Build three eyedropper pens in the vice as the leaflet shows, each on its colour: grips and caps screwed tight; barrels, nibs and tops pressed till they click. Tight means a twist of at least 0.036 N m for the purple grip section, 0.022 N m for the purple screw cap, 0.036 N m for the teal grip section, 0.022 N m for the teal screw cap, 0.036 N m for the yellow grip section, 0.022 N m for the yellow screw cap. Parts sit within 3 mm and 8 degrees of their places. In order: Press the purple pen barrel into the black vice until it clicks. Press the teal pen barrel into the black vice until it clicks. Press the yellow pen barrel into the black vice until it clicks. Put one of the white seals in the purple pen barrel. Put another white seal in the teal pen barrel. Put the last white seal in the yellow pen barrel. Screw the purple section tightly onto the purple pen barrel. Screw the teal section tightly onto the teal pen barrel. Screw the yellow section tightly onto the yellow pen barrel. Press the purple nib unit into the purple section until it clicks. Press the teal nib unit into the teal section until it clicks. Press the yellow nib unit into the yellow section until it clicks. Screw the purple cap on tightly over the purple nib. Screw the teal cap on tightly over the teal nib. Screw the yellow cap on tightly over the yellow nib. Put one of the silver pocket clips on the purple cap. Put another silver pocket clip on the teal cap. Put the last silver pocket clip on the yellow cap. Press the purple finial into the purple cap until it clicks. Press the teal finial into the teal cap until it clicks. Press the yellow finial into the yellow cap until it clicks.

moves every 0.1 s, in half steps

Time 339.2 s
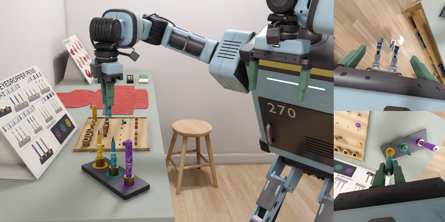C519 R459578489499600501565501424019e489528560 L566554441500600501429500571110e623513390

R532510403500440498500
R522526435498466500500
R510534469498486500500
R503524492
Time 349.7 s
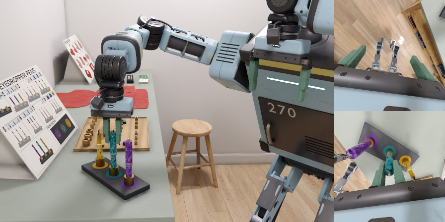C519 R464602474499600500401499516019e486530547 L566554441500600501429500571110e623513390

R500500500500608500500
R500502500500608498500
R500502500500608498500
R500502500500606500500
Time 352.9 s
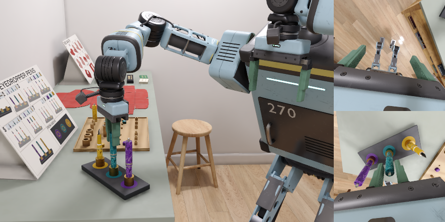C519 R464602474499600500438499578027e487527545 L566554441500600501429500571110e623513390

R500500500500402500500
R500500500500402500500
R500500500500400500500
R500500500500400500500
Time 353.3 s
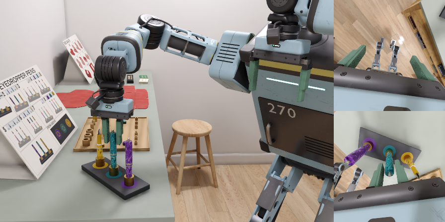C519 R464602474499600500401499515027e487529546 L566554441500600501429500571110e623513390

R500500500500400500500e495518507
R500500500500404500500
R500500500500424500500
R500500500500448500489
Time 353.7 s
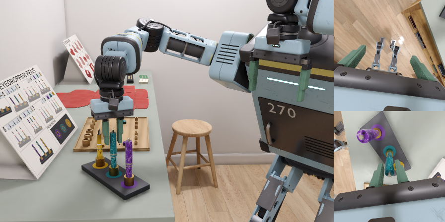C519 R464602474499600500412500453027e486532547 L566554441500600501429500571110e623513390

R500500500500490500500
R500500500500534500500
R500500500500568500500
R500500500500590500500
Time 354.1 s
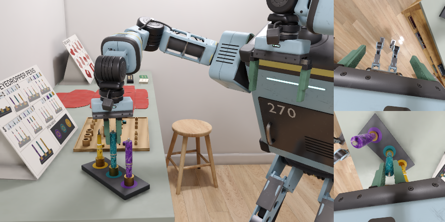C519 R464602474499600500402499483019e486531547 L566554441500600501429500571110e623513390

R500500500500600500500
R500500500502600500500e503490496
R500500500502600500500
R500500500500600500500
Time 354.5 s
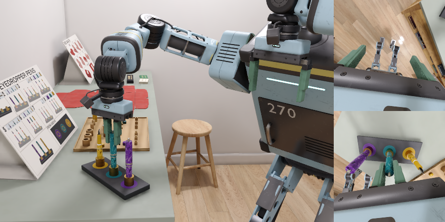C519 R464602474499600500417499556019e487528546 L566554441500600501429500571110e623513390

R500500500500600502500
R500500500500600502500e501494496
R500500500500600500500
R500502500500598500500
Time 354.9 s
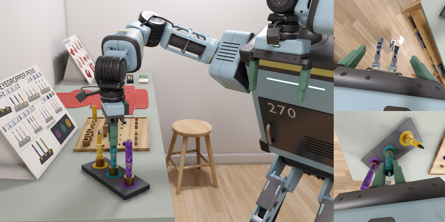C519 R464602474499600501477499597019e488526545 L566554441500600501429500571110e623513390

R500502500500586500500
R500502502500570500500
R500502502500554500500
R500502500500538500500
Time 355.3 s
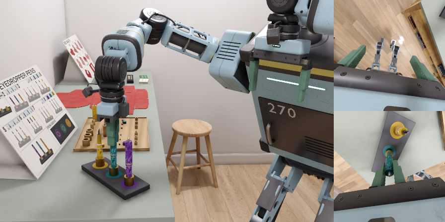C519 R464602474499600501525500597019e488524544 L566554441500600501429500571110e623513390

R500502500500524500500
R500502500500516500500
R500502500500510500500
R500502500500508500500
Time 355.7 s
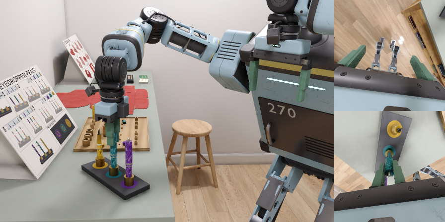C519 R464602474499600500536500593019e489523544 L566554441500600501429500571110e623513390

hold
hold
R500502500500500500510
hold
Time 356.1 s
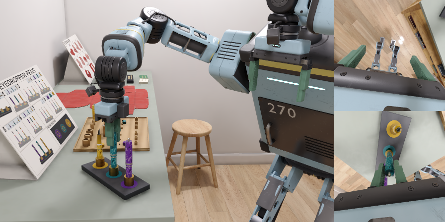C519 R464603474499600500537500593028e489523544 L566554441500600501429500571110e623513390

hold
hold
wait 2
R500478500
R498454500
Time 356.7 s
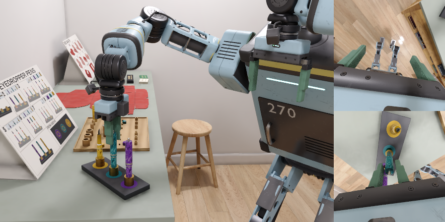C519 R464599474499600500537500593029e489523544 L566554441500600501429500571110e623513390

R498434502
R497428512502498500500
R487442542502494500500
R477466573500490500500
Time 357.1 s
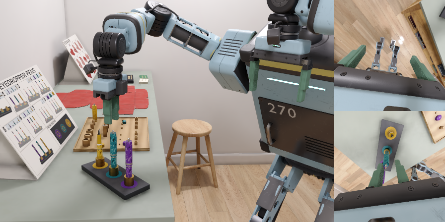C519 R462586480499600501534500594029e491518549 L566554440500600501429499571110e623513390

R470490596500484500500
R467504607500476500500
R465512609500472500500e505546592
R465514609500470500500
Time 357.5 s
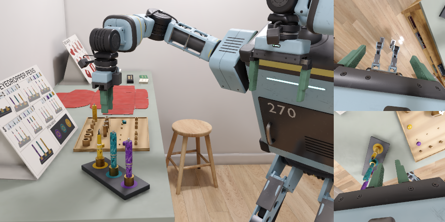C519 R455587504499600500517500599029e492524569 L566554441500600501429500571110e623513390

R465516609502470500500
R465516607502470500500
R463516607502470500500
R463514609500472500500
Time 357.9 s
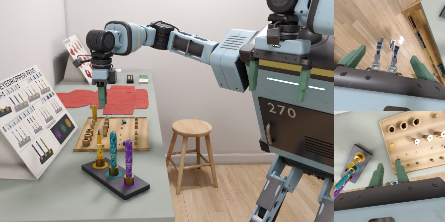C519 R447590528499600501494499600029e496536586 L566554441500600501429500571110e623513390

R463514609500472500500
R463516609502470500500
R463516609502470502500
R463514609502470502500
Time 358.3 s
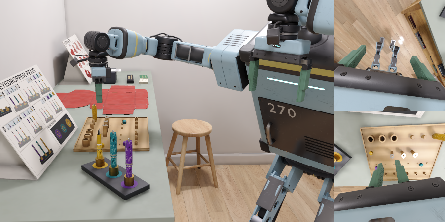C519 R439594552499600500472500596029e501550596 L566554441500600501429500571110e623513390

R463514609502470502500
R461514610502472502500
R461516612502472502500
R461518610502472500500
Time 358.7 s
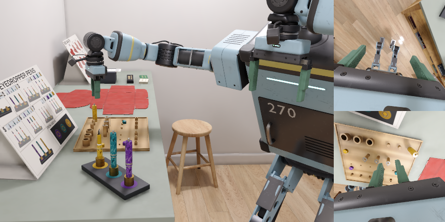C519 R432597577500600500451500587029e504558599 L566554441500600501429500571110e623513390

R465528605502478500500
R467536593502486502500
R477542561502492502500
R489536528
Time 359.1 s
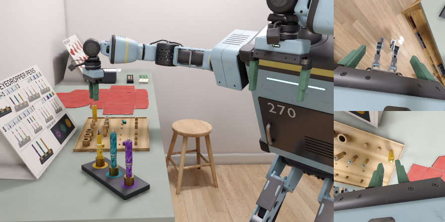C519 R427606593500600501443500582029e503557599 L566554441500600501429500571110e623513390

R495520509
R496506502
hold
hold
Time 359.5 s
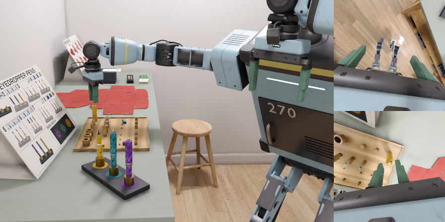C519 R426607594500600501443499582029e503556599 L566554441500600501429500571110e623513390

R500500500
hold
R500502500
R500518500
R502536502
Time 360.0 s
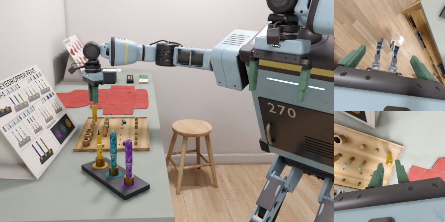C519 R426609594500600501443499582029e503557599 L566554441500600501429500571110e623513390

R502548502
R500548500
R500536500
R500518500
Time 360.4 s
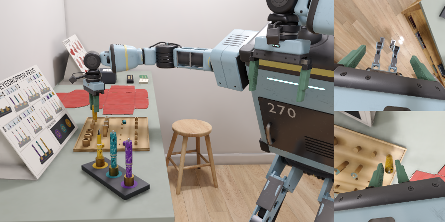C519 R426618594500600501443499582029e503558599 L566554441500600501429500571110e623513390

R500508500
hold
hold
R500498500500500500487
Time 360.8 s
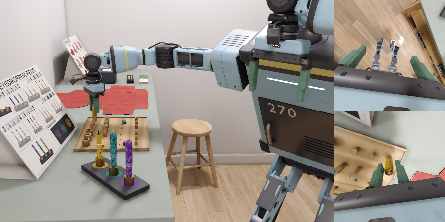C519 R426619594500600501443499582029e503558599 L566554441500600501429500571110e623513390

hold
hold
hold
hold
R500500500498500500496
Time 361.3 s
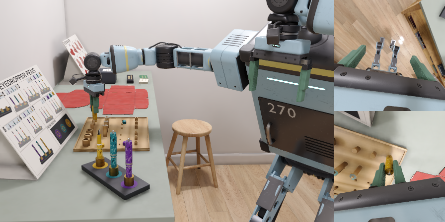C519 R426619594500600501443499582019e503558599 L566554441500600501429500571110e623513390

hold
hold
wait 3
R500500498
hold
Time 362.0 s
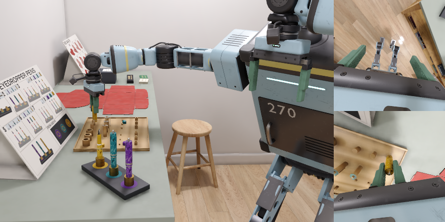C519 R426619594500600500443499582019e504558599 L566554441500600501429500571110e623513390

hold
hold
R500496500
R500488500
R500470500
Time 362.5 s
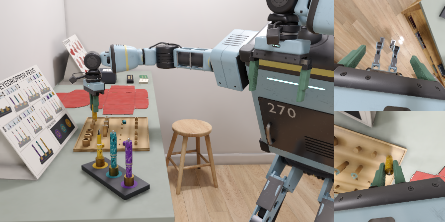C519 R426617594500600500443499582019e504558599 L566554441500600501429500571110e623513390

R501452496502498500500
R506438471502488500500
R513432444500472500500
R520442421500442500500
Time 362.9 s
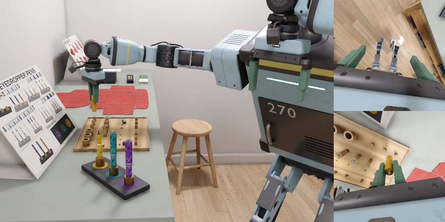C519 R428604585499600501431499572019e504559599 L566554441500600501429500571110e623513390

R523456409500418500500
R524466404500406500500
R524470402500402500500
R524472402500402500500
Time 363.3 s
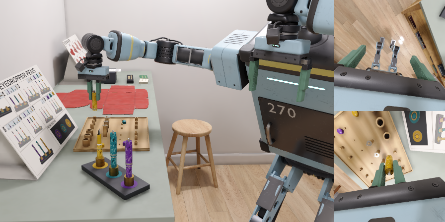C519 R433596564499600501400498508019e503554598 L566554441500600501429500571110e623513390

R524474402500402500500
R524474404500402500500e483458476
R522474405500402500500
R522474405498402500500
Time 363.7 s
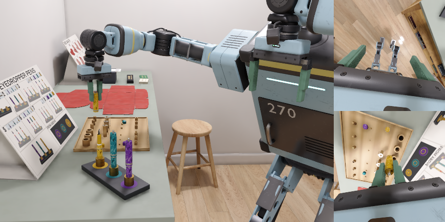C519 R438591542498600501421499438019e499544592 L566554441500600501429500571110e623513390

R522472405498404500500
R524472404500402500500
R522472405500402500500
R522472405500402500500
